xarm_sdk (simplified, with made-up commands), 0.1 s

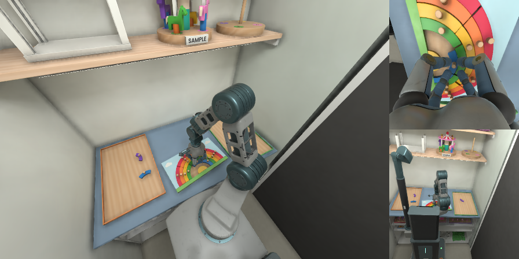R 389 -70 59, -4 0 -100, 80 -60 -3, 26, tips 0 -22 158, 22 0 158, 0 24 157, -22 0 157. Base. Camera 12 127 788, 62 -30 -73, -44 -90 0
arm.set_servo_cartesian([389.0, -70.3, 59.2, -178.4, 1.5, 53.3])
arm.set_gripper_position(140)
arm.move_thumb(0.0, -21.6, 157.6)
arm.move_index(22.1, 0.0, 157.6)
arm.move_middle(0.0, 23.8, 157.5)
arm.move_ring(-21.5, 0.0, 157.5)
base.move(0.0, 0.0, 0.0)

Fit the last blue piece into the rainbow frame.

arm.set_servo_cartesian([396.0, -44.8, 69.6, -178.4, 1.5, 53.8])
arm.set_gripper_position(131)
arm.move_thumb(0.0, -21.6, 157.7)
arm.move_index(21.9, 0.0, 157.9)
arm.move_middle(0.0, 22.0, 157.3)
arm.move_ring(-22.2, 0.0, 157.6)
